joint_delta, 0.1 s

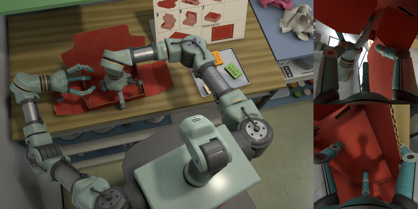R joints 81 9 -88 85 -132 108 112, 494 26 18, -1 2 -100, -34 94 2, 114, tips 0 -66 147, 58 34 147, -53 31 148. L joints 52 26 -28 61 -106 116 26, 557 112 103, -17 -94 -29, 65 12 -75, 58, tips 0 35 146, 34 -19 147, -33 -19 147. Torso joints 337. Base. Camera -37 176 1116, 34 -22 -91, -47 -88 4

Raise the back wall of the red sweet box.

R491485484457515509475506t500498499i499500501m493504500 L495502490478519508387502t500504500i500500500m500500500 B500500500
